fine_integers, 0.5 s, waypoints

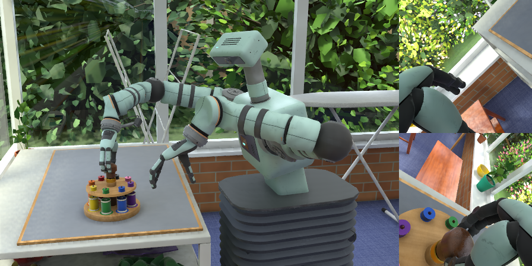R 593 34 153, -1 0 -100, 43 90 0, 32, tips 12 17 104, 21 62 105, 6 61 105. L 452 359 212, 0 0 -100, -100 0 0, 81, tips 13 10 103, 18 -89 104, 3 -90 105. Base. Camera 651 1472 634, -22 -94 -25, -97 23 0
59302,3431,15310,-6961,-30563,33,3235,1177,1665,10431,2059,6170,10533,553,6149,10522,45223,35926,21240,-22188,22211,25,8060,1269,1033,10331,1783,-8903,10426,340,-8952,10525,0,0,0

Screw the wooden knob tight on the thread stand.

59259,3494,15385,-21213,-23123,-83,1773,1503,3700,9924,1877,5077,10307,464,5043,10112,45197,35991,21195,-22224,22232,-28,8060,1267,1033,10331,1783,-8903,10426,341,-8952,10525,-36,-52,-12
